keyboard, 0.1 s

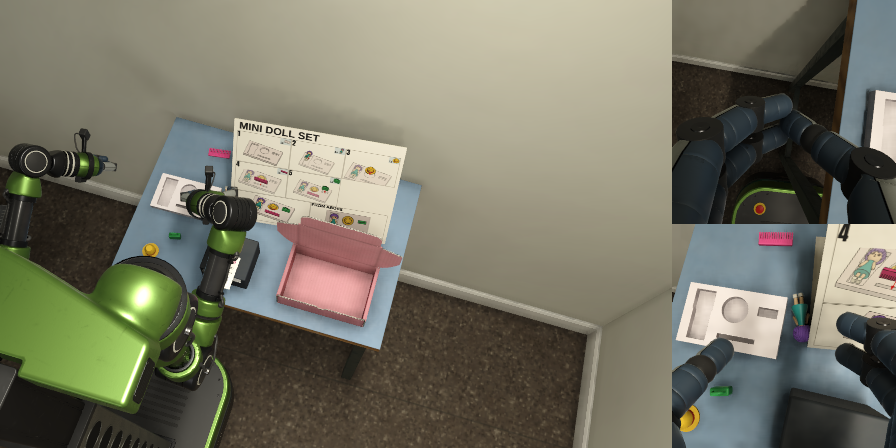R -204 1496 690, -1 82 58, 100 1 1, 69, tips 0 -43 146, 12 43 147, -12 43 147. L -492 1570 801, 16 86 48, 98 -7 -20, 0, tips 0 6 145, 12 -3 146, -12 -3 146. Base. Camera 2477, 6 92 38, 100 -6 0

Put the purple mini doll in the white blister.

R> a3 r7 s3 q1 j3 x23 thumb 0 1 0 index 0 -1 0 middle 0 -1 0 L> d11 f2 s2 e3 z53 thumb 0 20 -1 index 0 -17 -1 middle 0 -17 -1
